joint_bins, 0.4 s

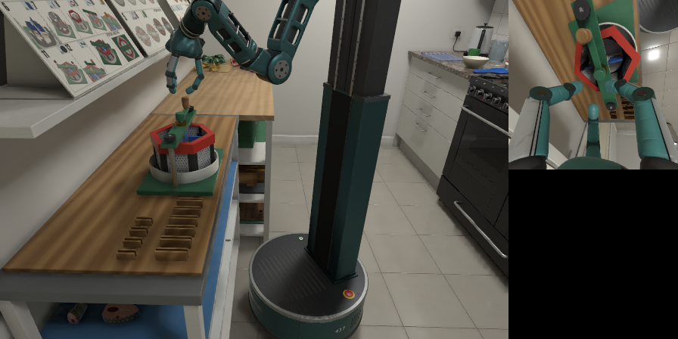R joints -8 17 120 -49 -108 -123, 487 -37 288, 22 -8 -97, -28 95 -14, 40, tips 0 -28 152, 24 14 152, -25 14 152. Torso joints 835. Base. Camera 670 926 527, -35 -81 -47, -92 40 0

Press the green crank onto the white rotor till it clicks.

128 133 133 125 122 120 69 128 128 128 128 128 128 128 128 128 128 128 128 128
